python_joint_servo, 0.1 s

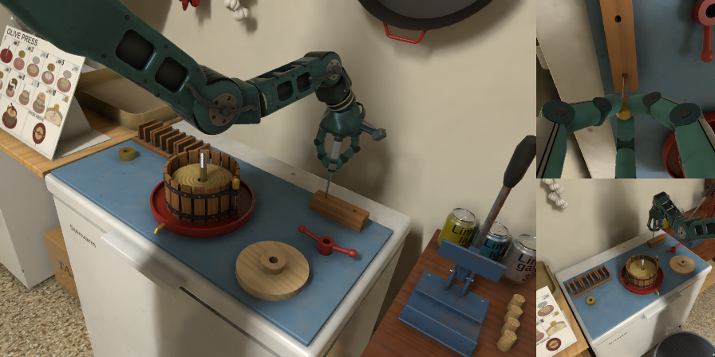R joints 24 43 57 -15 -62 -153, 613 -263 150, 4 2 -100, -67 75 -1, 9, tips 0 -13 151, 9 5 151, -12 7 152. Torso joints 811. Base. Camera -188 -418 611, 78 30 -54, 41 -91 8
arm.servo_j([0.424, 0.749, 0.993, -0.269, -1.080, -2.662])
arm.gripper.move(0.009)
arm.move_thumb(0.000, -0.013, 0.151)
arm.move_index(0.009, 0.005, 0.151)
arm.move_middle(-0.012, 0.007, 0.152)
torso.move(0.811)
base.move(0.000, 0.000, 0.000)

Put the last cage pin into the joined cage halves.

arm.servo_j([0.385, 0.705, 1.193, -0.267, -1.235, -2.693])
arm.gripper.move(0.033)
arm.move_thumb(0.000, 0.015, 0.131)
arm.move_index(-0.026, -0.015, 0.117)
arm.move_middle(0.024, -0.014, 0.118)
